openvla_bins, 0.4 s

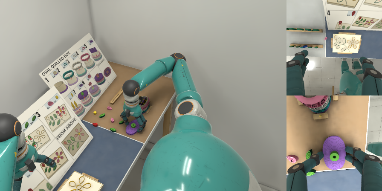R -47 144 1201, 2 75 67, 87 31 -37, 53, tips 0 -35 145, 12 35 146, -12 35 146. L -311 252 713, 1 75 66, 45 -59 67, 126, tips 0 75 145, 12 -74 147, -12 -74 147. Base. Camera 915, -1 -75 -66

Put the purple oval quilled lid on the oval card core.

130 91 106 126 126 127 76 128 128 128 128 128 128 128 128 128 128 128 128 128 128 128 255 128 128 128 128 128 128 128 128 128 128 128 128
